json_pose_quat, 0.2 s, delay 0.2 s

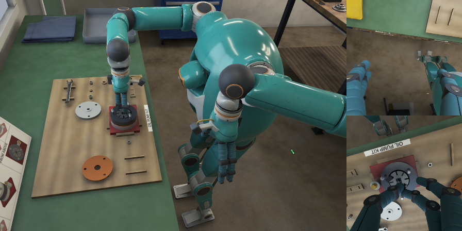R 417 13 129, -3 -2 -100, 28 96 -2, 7, tips 0 -8 147, 12 31 147, -12 1 143. L 233 399 265, 1 0 -100, 0 -100 0, 126, tips 0 75 145, 12 -74 147, -12 -74 147. Base. Camera 498 779 822, -25 -67 -69, -96 28 7
{"right": {"position": [0.417, 0.013, 0.129], "rotation": [0.013, -0.143, -0.990, 0.010], "gripper": 0.007, "thumb": [0.000, -0.008, 0.147], "index": [0.012, 0.031, 0.147], "middle": [-0.012, 0.001, 0.143]}, "left": {"position": [0.233, 0.399, 0.265], "rotation": [0.002, -1.000, 0.000, -0.005], "gripper": 0.126, "thumb": [0.000, 0.075, 0.145], "index": [0.012, -0.074, 0.147], "middle": [-0.012, -0.074, 0.147]}, "base": [0.000, 0.000, 0.000]}

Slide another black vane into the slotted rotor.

{"right": {"position": [0.419, 0.020, 0.128], "rotation": [0.019, -0.295, -0.955, 0.008], "gripper": 0.000, "thumb": [0.000, -0.002, 0.144], "index": [0.012, 0.031, 0.146], "middle": [-0.012, -0.011, 0.136]}}
